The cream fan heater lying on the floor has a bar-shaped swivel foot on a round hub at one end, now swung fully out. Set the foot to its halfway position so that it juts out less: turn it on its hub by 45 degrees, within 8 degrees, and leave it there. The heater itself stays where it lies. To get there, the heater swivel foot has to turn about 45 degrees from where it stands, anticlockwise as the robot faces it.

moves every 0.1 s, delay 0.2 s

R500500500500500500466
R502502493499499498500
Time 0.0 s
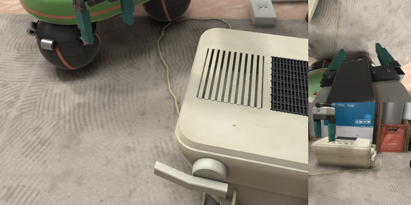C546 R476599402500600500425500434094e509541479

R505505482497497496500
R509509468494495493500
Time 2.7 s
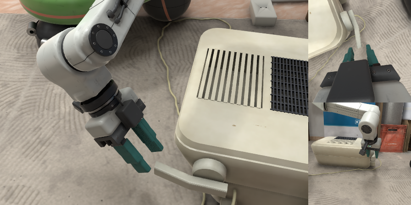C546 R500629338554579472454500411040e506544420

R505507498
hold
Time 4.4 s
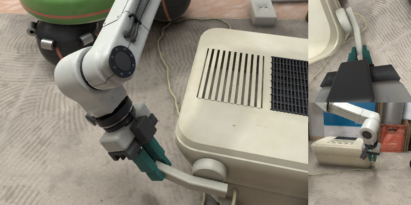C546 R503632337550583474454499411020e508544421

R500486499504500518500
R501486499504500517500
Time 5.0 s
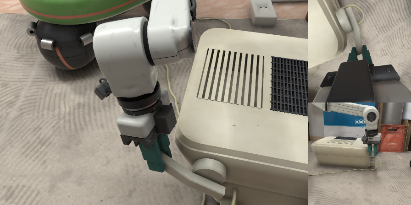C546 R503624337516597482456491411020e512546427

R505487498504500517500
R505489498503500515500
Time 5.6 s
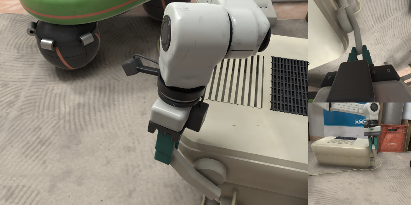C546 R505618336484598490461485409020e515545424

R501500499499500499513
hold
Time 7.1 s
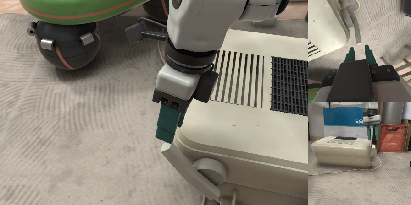C546 R505600338483598489461484410033e514546429

R493485504
hold
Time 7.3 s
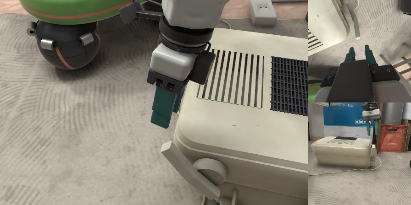C546 R503594340483598490461484410033e514546429

R499498500
hold
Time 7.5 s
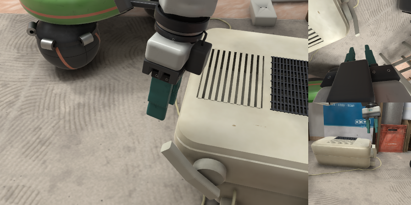C546 R502593340483598490461484409033e514546430

hold
hold
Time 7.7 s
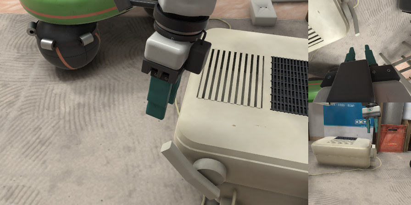C546 R502593340483598490461484409033e514546429

hold
hold
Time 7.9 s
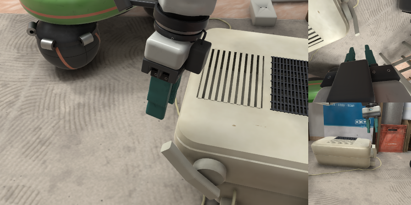C546 R502593340483598490461484409033e514546429

hold
hold
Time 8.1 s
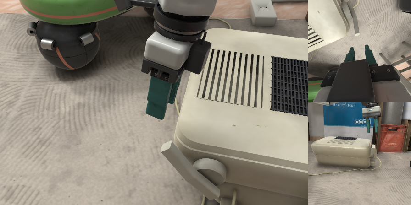C546 R502593340483598490461484409033e514546429

hold
R500500500
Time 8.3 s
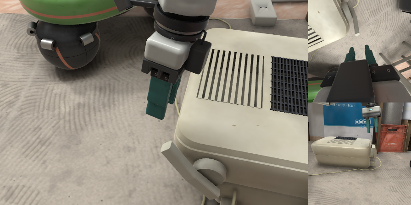C546 R502593340483598490461484409033e514546429

hold
hold
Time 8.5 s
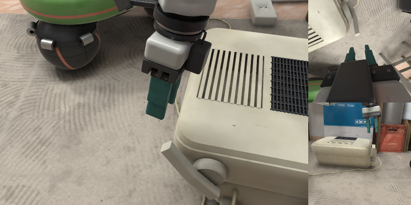C546 R502593340483598490461484409033e514546429

done
